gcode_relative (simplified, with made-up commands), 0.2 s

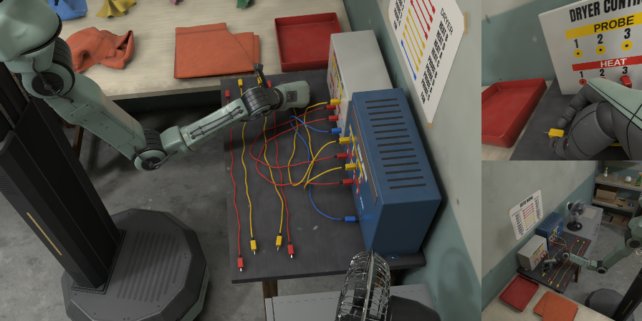R 598 420 16, -15 73 -66, 98 18 -2, 7, tips 20 37 148, 21 75 150, 8 52 89, -13 48 80. Base. Camera 714 -761 1222, -16 58 -80, 98 17 -7

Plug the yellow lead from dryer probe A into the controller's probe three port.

G91 G1 X-0.2 Y0.5 Z-1.2 A0.0 B0.0 C0.0 S1.2
M100 (thumb) 0.0 2.0 0.0
M100 (index) 0.0 -2.1 0.0
